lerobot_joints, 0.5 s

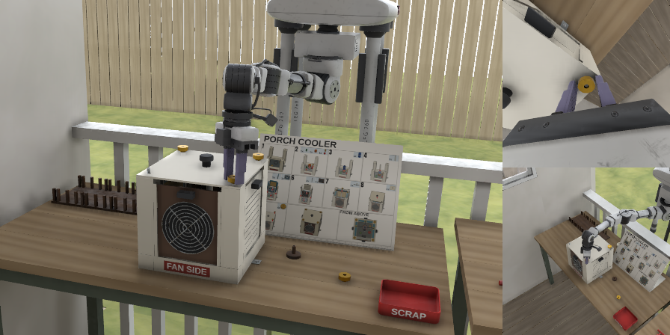R joints 24 100 -91 35 -84 93 -130, 953 -81 261, 8 -1 -100, 63 77 5, 35. Torso joints 656. Base. Camera 2144 283 658, -92 -25 -29, -27 96 3
{"j1.pos": 24.4, "j2.pos": 99.6, "j3.pos": -91.4, "j4.pos": 35.2, "j5.pos": -84.5, "j6.pos": 92.6, "j7.pos": -129.7, "grip.pos": 32, "t1.pos": 655.8, "forward.pos": 0.0, "left.pos": 0.0, "turn_left.pos": 0.0}

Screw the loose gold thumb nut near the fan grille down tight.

{"j1.pos": 24.4, "j2.pos": 99.6, "j3.pos": -91.2, "j4.pos": 35.2, "j5.pos": -84.8, "j6.pos": 92.7, "j7.pos": -147.2, "grip.pos": 32, "t1.pos": 655.8, "forward.pos": 0.1, "left.pos": -0.2, "turn_left.pos": 0.0}
